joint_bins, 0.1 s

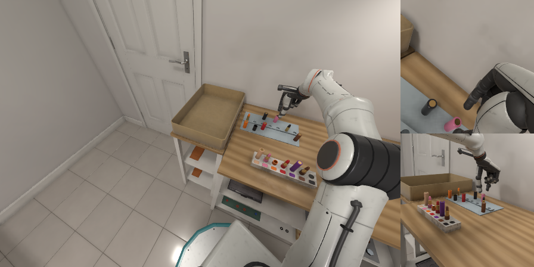R joints -23 39 62 -9 50 -19, 781 336 87, -1 0 -100, 89 45 -1, 24, tips 21 34 177, 22 99 178, 9 61 105, -14 57 94, -30 55 85. Torso joints 347. Base. Camera -3 214 611, 46 47 -75, 72 -70 0

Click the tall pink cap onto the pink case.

128 128 128 128 128 128 45 128 128 128 128 128 128 128 128 128 128 128 128 128 128 128 128 128 128 128
